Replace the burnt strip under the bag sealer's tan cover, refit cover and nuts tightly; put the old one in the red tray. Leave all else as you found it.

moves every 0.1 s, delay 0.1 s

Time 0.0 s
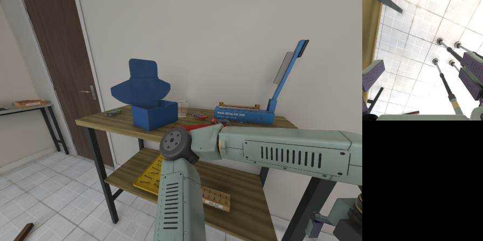C520 R574585275503600497498497400120e500548325

hold
R500497500
R500490500e500491500
R500481500e500482500
R500475500e500476500
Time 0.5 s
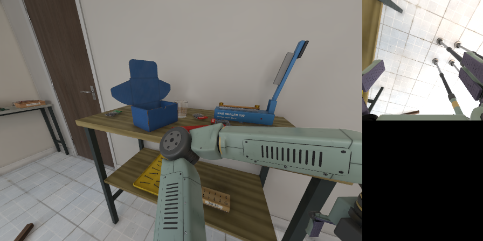C520 R574584275503600497498497400120e500549325

R500475500e500476499
R500478500e500478500
R500484500e500480501
R500493500
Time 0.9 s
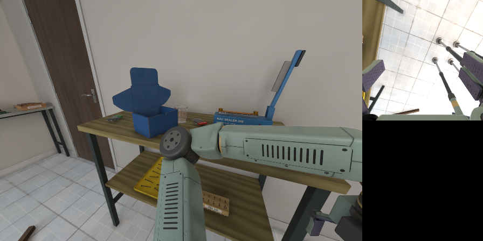C520 R574584275503600497498497400120e500548325

hold
hold
hold
hold
R491493511502503500460
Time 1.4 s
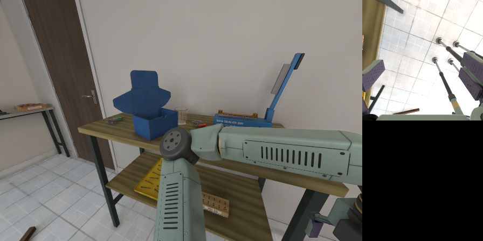C520 R574585275503600497498497400120e500548325

R482486524504506500460
R475479535505509500460
R472477539506511500500e467503497
R470476542507511501500e461494490
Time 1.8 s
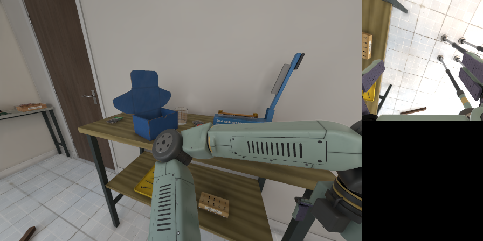C520 R567579286504600502488502401120e490551325

R469475542508511502500e457487484
R469475542508511502460e458485480
R470476541507511502460e462488480
R470476541507511502460e465489479
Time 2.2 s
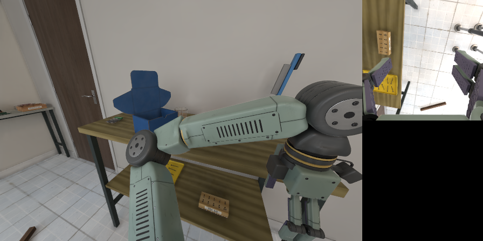C520 R555569303503599511473511405093e473546318

R470475541507511502460e470492481
R470475541507511502460e473492481
R470476542507510503500e475490479
R469475543508511503500e477489477
